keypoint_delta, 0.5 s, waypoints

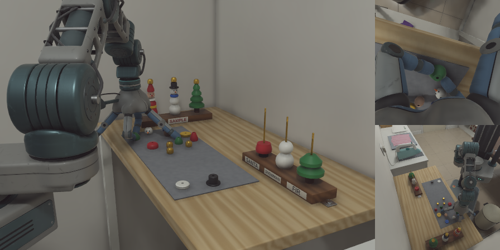R -163 376 1052, 2 100 0, 9 0 100, 25, tips 0 -21 127, 124 0 138, 0 22 128, -126 0 136. Camera 370, -1 30 95, 100 2 0

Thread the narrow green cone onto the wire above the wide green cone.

R503496500498500515495500483t500502498i496500503m500497497r506500505
